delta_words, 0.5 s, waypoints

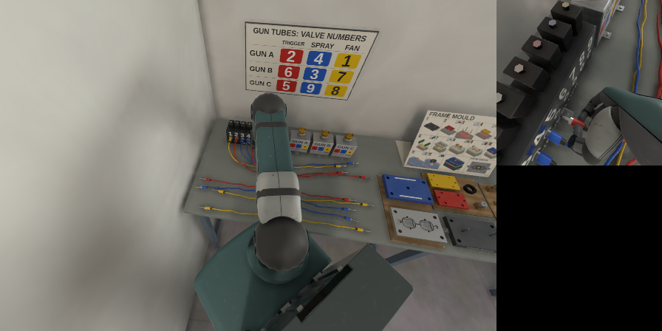R 21 908 764, -56 66 50, 72 68 -10, 1, tips 18 37 106, 18 61 107, 6 45 63. Base. Head -37 55. Camera 953, 0 82 57, 100 0 0

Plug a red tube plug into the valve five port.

R right 2 up 1 away 17 close 1t502511494i502489494m500500500 B500500500
